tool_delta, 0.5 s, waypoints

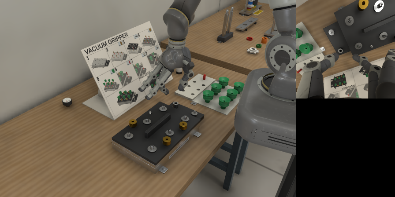R 102 580 930, 0 100 0, -91 0 -42, 42, tips 0 -33 176, 30 123 159, 0 32 178, -30 123 159. Base. Camera 1510, 0 56 83, 100 0 0

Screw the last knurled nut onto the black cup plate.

R500500500500500500501t500500500i500503498m500500500r500503497 B537494317
